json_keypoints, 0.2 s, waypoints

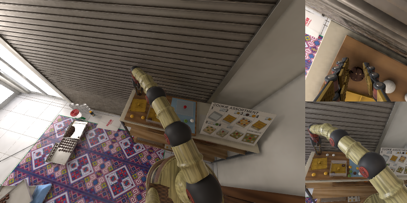R 733 440 55, 0 0 -100, 41 -91 0, 29. Base. Camera 39 186 944, 56 9 -83, 15 -99 -1
{"arm": {"points": [732.6, 440.3, 174.7, 722.3, 462.1, 54.6, 742.7, 417.4, 54.8]}, "base": [0.0, 0.0, 0.000]}

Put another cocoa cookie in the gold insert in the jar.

{"arm": {"points": [720.3, 428.7, 214.7, 710.8, 448.5, 94.6, 729.5, 407.6, 94.8]}, "base": [0.1, 0.1, 0.000]}
